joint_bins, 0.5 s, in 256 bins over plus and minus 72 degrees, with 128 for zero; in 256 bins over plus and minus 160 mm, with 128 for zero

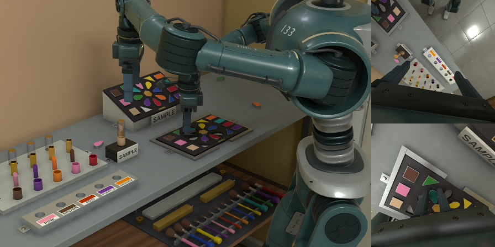R joints 34 67 -58 115 -117 78 37, 358 -315 873, 1 0 -100, 13 -99 0, 23. L joints 102 14 -92 82 -78 92 -112, 481 17 1125, 0 0 -100, 0 100 0, 110. Torso joints 478. Base. Camera 283 1395 1672, 4 -91 -42, -100 -6 3

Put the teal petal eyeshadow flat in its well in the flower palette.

127 127 127 127 127 127 129 46 128 128 128 128 128 128 128 255 128 128 128 128
